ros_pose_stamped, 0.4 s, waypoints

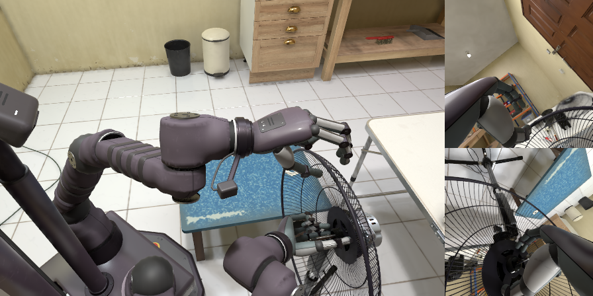R 345 -540 800, 74 -67 -1, 47 53 -70, 76, tips 15 -3 140, 24 88 141, 6 88 140, -9 32 70, -22 32 62. L 301 -486 1039, 50 -55 -67, -46 49 -74, 34, tips 15 -17 139, 24 -66 140, 6 -66 141, -9 -32 70, -22 -32 62. Camera -80 -558 1406, 57 45 -69, 61 -79 -2
right_pose: {position: {x: 0.3446, y: -0.5402, z: 0.8005}, orientation: {x: -0.016, y: 0.710, z: -0.485, w: 0.511}}
right_gripper: {position: 0.0760}
right_thumb: {thumb_x: 0.0151, thumb_y: -0.0032, thumb_z: 0.1398}
right_index: {index_x: 0.0241, index_y: 0.0877, index_z: 0.1406}
right_middle: {middle_x: 0.0061, middle_y: 0.0880, middle_z: 0.1404}
right_ring: {ring_x: -0.0090, ring_y: 0.0324, ring_z: 0.0700}
right_little: {little_x: -0.0222, little_y: 0.0319, little_z: 0.0621}
left_pose: {position: {x: 0.3013, y: -0.4861, z: 1.0392}, orientation: {x: -0.336, y: 0.850, z: -0.380, w: 0.142}}
left_gripper: {position: 0.0343}
left_thumb: {thumb_x: 0.0150, thumb_y: -0.0168, thumb_z: 0.1393}
left_index: {index_x: 0.0239, index_y: -0.0659, index_z: 0.1404}
left_middle: {middle_x: 0.0063, middle_y: -0.0664, middle_z: 0.1406}
left_ring: {ring_x: -0.0089, ring_y: -0.0322, ring_z: 0.0697}
left_little: {little_x: -0.0223, little_y: -0.0320, little_z: 0.0625}

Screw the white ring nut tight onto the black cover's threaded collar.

right_pose: {position: {x: 0.3115, y: -0.5103, z: 0.8004}, orientation: {x: -0.017, y: 0.710, z: -0.484, w: 0.511}}
right_gripper: {position: 0.0764}
right_thumb: {thumb_x: 0.0151, thumb_y: -0.0032, thumb_z: 0.1399}
right_index: {index_x: 0.0242, index_y: 0.0877, index_z: 0.1406}
right_middle: {middle_x: 0.0061, middle_y: 0.0882, middle_z: 0.1405}
right_ring: {ring_x: -0.0089, ring_y: 0.0323, ring_z: 0.0698}
right_little: {little_x: -0.0223, little_y: 0.0322, little_z: 0.0616}
left_pose: {position: {x: 0.3013, y: -0.4863, z: 1.0392}, orientation: {x: -0.336, y: 0.850, z: -0.380, w: 0.142}}
left_gripper: {position: 0.0341}
left_thumb: {thumb_x: 0.0149, thumb_y: -0.0171, thumb_z: 0.1392}
left_index: {index_x: 0.0239, index_y: -0.0660, index_z: 0.1404}
left_middle: {middle_x: 0.0063, middle_y: -0.0665, middle_z: 0.1407}
left_ring: {ring_x: -0.0089, ring_y: -0.0322, ring_z: 0.0698}
left_little: {little_x: -0.0223, little_y: -0.0320, little_z: 0.0626}
